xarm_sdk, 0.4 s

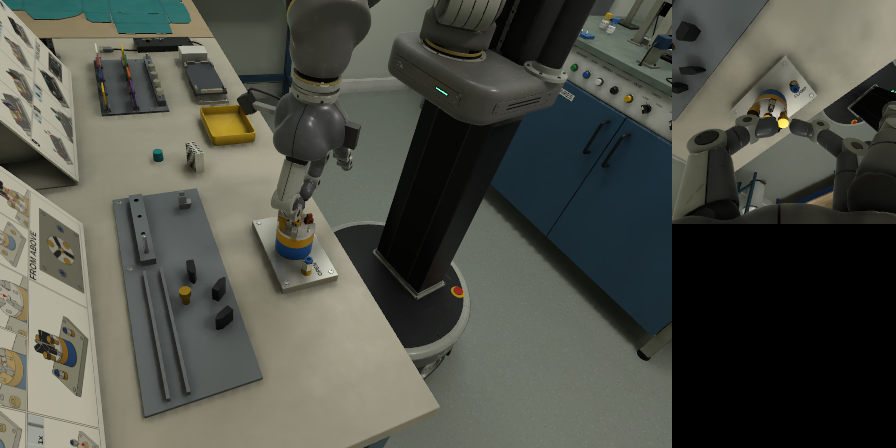R 541 192 936, 0 1 -100, -82 -58 0, 13, tips 0 -19 158, 30 124 157, 0 17 160, -30 122 159. Base. Camera 841 601 1357, -51 -55 -66, -81 56 16
arm.set_servo_cartesian([540.7, 191.8, 936.2, -179.9, 0.3, -54.9])
arm.set_gripper_position(71)
arm.move_thumb(0.0, -19.1, 158.0)
arm.move_index(30.3, 124.3, 157.1)
arm.move_middle(0.0, 16.9, 159.9)
arm.move_ring(-30.3, 122.3, 159.2)
base.move(0.0, 0.0, 0.0)

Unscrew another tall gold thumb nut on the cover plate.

arm.set_servo_cartesian([540.7, 192.0, 936.0, -180.3, 0.1, -64.4])
arm.set_gripper_position(76)
arm.move_thumb(0.0, -19.8, 157.9)
arm.move_index(30.3, 123.8, 157.8)
arm.move_middle(0.0, 17.2, 160.0)
arm.move_ring(-30.3, 124.8, 156.7)
base.move(0.2, 0.0, 0.0)
